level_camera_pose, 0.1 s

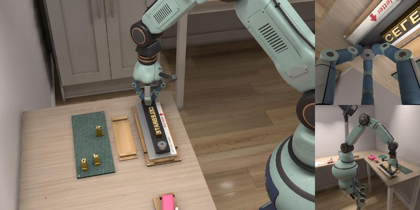R -32 862 1037, 0 100 -1, -88 0 -47, 20, tips 0 -17 146, 16 8 146, -15 10 146. Base. Camera 922, 0 65 76, 100 0 0
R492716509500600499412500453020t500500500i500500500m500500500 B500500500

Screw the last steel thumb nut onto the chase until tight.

R492715509500600499400500502005t500514493i478491487m520487487
